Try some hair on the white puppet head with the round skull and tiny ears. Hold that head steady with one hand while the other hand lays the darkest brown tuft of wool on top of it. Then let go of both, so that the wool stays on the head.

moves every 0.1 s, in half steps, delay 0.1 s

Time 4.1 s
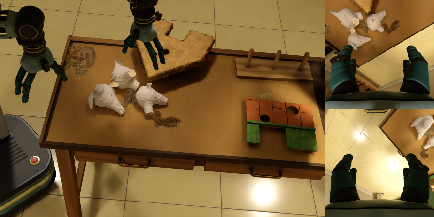C550 R425743471500600500574500567112t519434631i519566631m481566631r481434631e349696472 L498759526505600498580495440112t519566631i519434631m481434631r481566631e453722589

L504480529522498493500
L500490513
hold
hold
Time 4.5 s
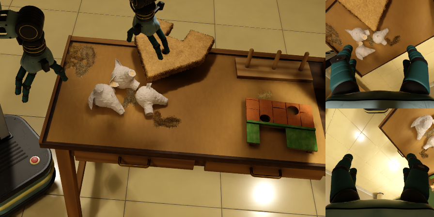C550 R425742471500600500574500567112t519434631i519566631m481566631r481434631e349696472 L501755533510599513580500440112t519566631i519434631m481434631r481566631e452720587

hold
hold
L494498500
L492498499
hold
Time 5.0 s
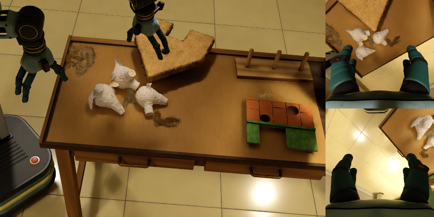C550 R425742471500600500574500567112t519434631i519566631m481566631r481434631e349696472 L501755533510599514580500440112t519566631i519434631m481434631r481566631e452720587

hold
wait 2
R496504500e506512502 L496502500e500502496
R496516500e506524502 L496514500e500512496
R496530500e504538501 L496528500e500530496
